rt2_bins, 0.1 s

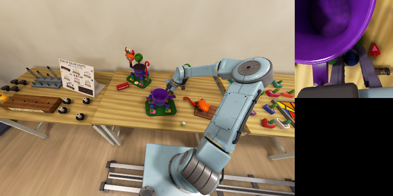R 531 87 126, -17 36 -92, 90 43 0, 22. Base. Camera 16 192 693, 63 6 -78, 10 -100 0

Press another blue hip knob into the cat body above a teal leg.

0 128 128 128 128 128 128 211 128 128 128
